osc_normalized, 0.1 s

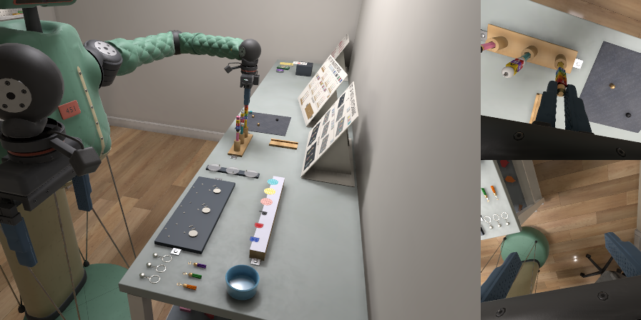R 508 -538 1191, 0 0 -100, 0 -100 0, 110. L 562 518 1034, -1 0 -100, -5 100 0, 11. Base. Camera 834 -859 1526, -18 86 -48, 97 23 4

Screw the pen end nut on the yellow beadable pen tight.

[0.000, 0.000, 0.000, 0.000, 0.000, 0.000, -1.00, 0.000, 0.000, 0.000, 0.000, 0.000, 0.000, 0.86, 0.000, 0.000, 0.000]
